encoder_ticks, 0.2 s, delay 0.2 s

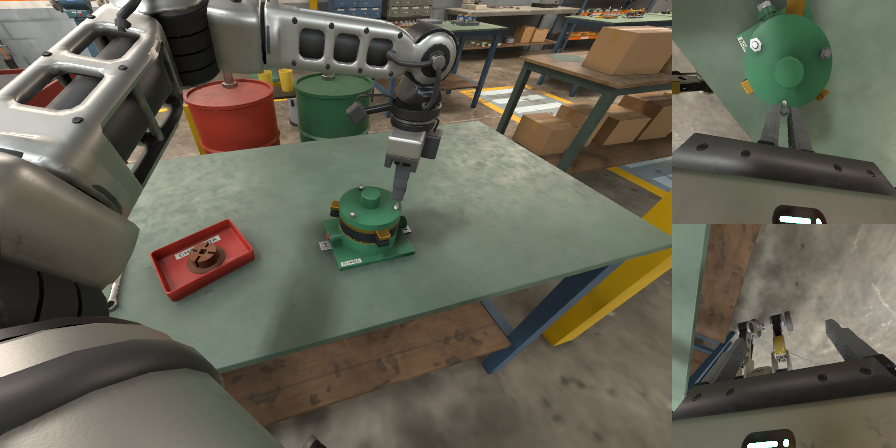R joints 118 58 -95 122 -67 98 -115, 341 -215 1067, 0 0 -100, 0 -100 0, 110. L joints 110 35 -110 87 -73 83 151, 497 173 988, 0 0 -100, 98 22 0, 12. Torso joints 393. Base. Head 34 43. Camera 109 46 1271, 61 41 -68, 56 -83 0
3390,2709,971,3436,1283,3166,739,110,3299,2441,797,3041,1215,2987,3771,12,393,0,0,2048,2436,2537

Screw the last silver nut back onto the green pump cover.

3390,2709,971,3436,1283,3166,739,110,3289,2442,792,3043,1207,2976,3777,0,393,0,0,2048,2435,2537
